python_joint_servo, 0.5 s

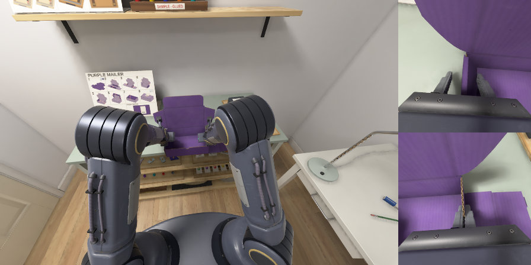R joints -45 46 -41 110 -39 1 55, 556 -116 862, 60 0 -80, 0 -100 0, 2. L joints -46 46 -43 107 24 4 -10, 571 113 876, 60 -2 -80, -3 -100 0, 57. Torso joints 458. Base. Camera 52 -10 1471, 67 -8 -74, -12 -99 0
right.servo_j([-0.794, 0.802, -0.719, 1.925, -0.683, 0.016, 0.952])
right.gripper.move(0.002)
left.servo_j([-0.799, 0.800, -0.745, 1.866, 0.418, 0.078, -0.174])
left.gripper.move(0.057)
torso.move(0.458)
base.move(0.000, 0.000, 0.000)

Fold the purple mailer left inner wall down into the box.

right.servo_j([-0.794, 0.805, -0.724, 1.929, -0.684, 0.005, 0.951])
right.gripper.move(0.000)
left.servo_j([-0.801, 0.793, -0.748, 1.870, 0.411, 0.073, -0.180])
left.gripper.move(0.009)
